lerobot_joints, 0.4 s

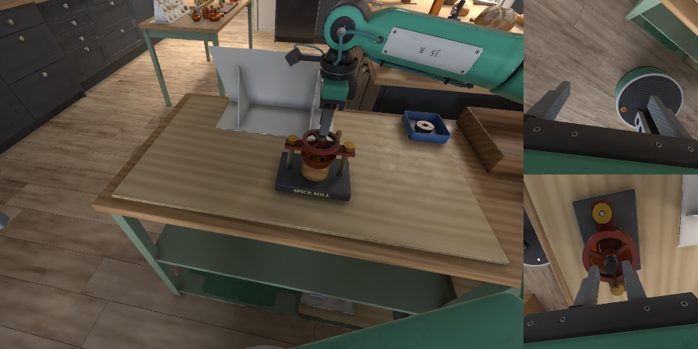R joints 105 50 -93 104 -79 96 -13, 568 -261 199, 0 0 -100, 92 -39 0, 32. L joints 98 81 -81 121 100 -104 42, 436 419 191, 0 0 -100, 0 -100 0, 110. Torso joints 534. Base. Camera 133 -16 526, 68 -15 -72, -21 -98 0
{"right_j1.pos": 105.2, "right_j2.pos": 50.5, "right_j3.pos": -92.8, "right_j4.pos": 103.9, "right_j5.pos": -78.7, "right_j6.pos": 96.3, "right_j7.pos": -13.0, "right_grip.pos": 29, "left_j1.pos": 98.2, "left_j2.pos": 80.9, "left_j3.pos": -81.0, "left_j4.pos": 121.2, "left_j5.pos": 100.1, "left_j6.pos": -103.8, "left_j7.pos": 41.6, "left_grip.pos": 100, "t1.pos": 534.2, "forward.pos": 0.0, "left.pos": 0.0, "turn_left.pos": 0.0}

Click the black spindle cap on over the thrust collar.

{"right_j1.pos": 110.0, "right_j2.pos": 57.7, "right_j3.pos": -89.5, "right_j4.pos": 109.4, "right_j5.pos": -74.2, "right_j6.pos": 102.7, "right_j7.pos": -13.3, "right_grip.pos": 73, "left_j1.pos": 98.2, "left_j2.pos": 81.0, "left_j3.pos": -81.0, "left_j4.pos": 121.2, "left_j5.pos": 100.1, "left_j6.pos": -103.8, "left_j7.pos": 41.6, "left_grip.pos": 100, "t1.pos": 534.1, "forward.pos": -0.1, "left.pos": -0.1, "turn_left.pos": 0.0}
